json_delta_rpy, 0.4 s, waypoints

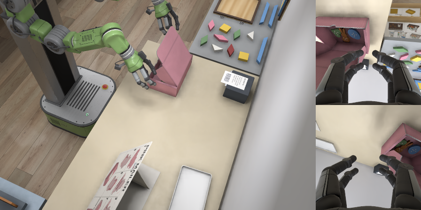R 639 -191 192, 60 4 -80, -35 91 -22, 54, tips 19 -35 146, 18 34 147, -18 35 147, -18 -34 147. L 612 141 170, 55 -15 -82, 6 99 -14, 19, tips 18 16 146, 18 -19 147, -18 -19 146, -18 19 146. Base. Camera 939 -876 1179, -19 50 -85, 92 39 2

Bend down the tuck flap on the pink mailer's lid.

{"right": {"position": {"x": 70.7, "y": 30.1, "z": 61.8}, "rotation": {"roll": -19.1, "pitch": 9.2, "yaw": 29.8}, "grip": 0.86, "thumb": {"thumb_x": 0.0, "thumb_y": -28.4, "thumb_z": 0.4}, "index": {"index_x": 0.0, "index_y": 30.4, "index_z": 0.3}, "middle": {"middle_x": 0.0, "middle_y": 29.4, "middle_z": 0.3}, "ring": {"ring_x": 0.0, "ring_y": -30.2, "ring_z": -0.2}}, "left": {"position": {"x": 1.3, "y": 22.4, "z": -21.7}, "rotation": {"roll": -16.4, "pitch": 11.0, "yaw": -6.7}, "grip": 0.03, "thumb": {"thumb_x": 0.0, "thumb_y": -7.9, "thumb_z": -3.0}, "index": {"index_x": 0.0, "index_y": 12.9, "index_z": -4.0}, "middle": {"middle_x": 0.0, "middle_y": 12.4, "middle_z": -4.1}, "ring": {"ring_x": 0.0, "ring_y": -12.2, "ring_z": -3.9}}}
